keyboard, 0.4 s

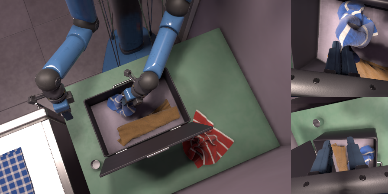R -303 1049 177, 4 95 -32, -37 31 87, 31. L -88 1198 253, -46 87 -19, 80 50 34, 6. Base. Camera 1339, 0 97 22, 100 0 0

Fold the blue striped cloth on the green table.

L> d23 f17 w9 x6
